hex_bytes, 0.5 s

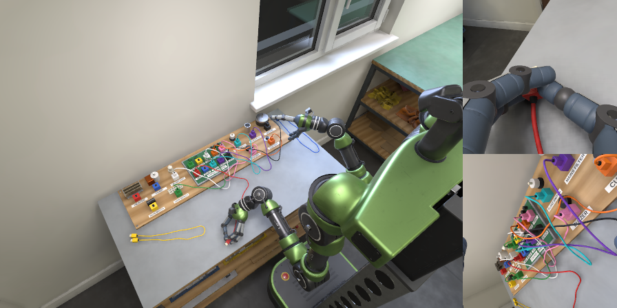R 218 969 892, -69 63 36, 64 76 -11, 126, tips 0 -75 146, 12 74 146, -12 74 146. L -36 1178 451, -41 43 -80, -78 29 55, 0, tips 0 6 142, 12 4 140, -12 -17 148. Base. Camera 1995, -1 79 61, 100 2 0

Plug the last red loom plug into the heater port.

7FB7FE8008008008000008008008008008008008008008009027E96D268350C910FFF8008A189980077A86680078E85A800800800
